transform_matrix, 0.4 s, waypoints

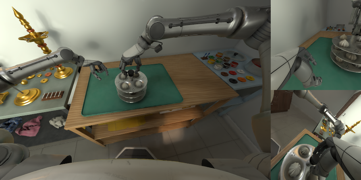R 524 33 211, 1 -1 -100, -16 99 -1, 39, tips 14 23 134, 26 78 136, 7 78 135, -11 44 71. L 605 237 107, -30 -40 -87, -81 59 0, 28, tips 14 -20 134, 16 -81 135, 7 -47 80, -11 -43 71. Camera 132 2 537, 63 1 -77, 2 -100 0
right matrix: -0.988 -0.156 0.008 0.524 -0.157 0.988 -0.008 0.033 -0.006 -0.009 -1.000 0.211; gripper: 0.039; thumb: 0.014 0.023 0.134; index: 0.026 0.078 0.136; middle: 0.007 0.078 0.135; ring: -0.011 0.044 0.071
left matrix: -0.508 -0.809 -0.296 0.605 -0.700 0.588 -0.404 0.237 0.501 0.001 -0.865 0.107; gripper: 0.028; thumb: 0.014 -0.020 0.134; index: 0.016 -0.081 0.135; middle: 0.007 -0.047 0.080; ring: -0.011 -0.043 0.071

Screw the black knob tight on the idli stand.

right matrix: -0.539 -0.842 -0.001 0.524 -0.842 0.539 -0.008 0.035 0.007 -0.003 -1.000 0.213; gripper: 0.040; middle: 0.006 0.079 0.135; ring: -0.011 0.043 0.071
left matrix: -0.506 -0.813 -0.288 0.605 -0.704 0.582 -0.407 0.237 0.498 -0.003 -0.867 0.108; thumb: 0.014 -0.021 0.134; ring: -0.011 -0.043 0.070
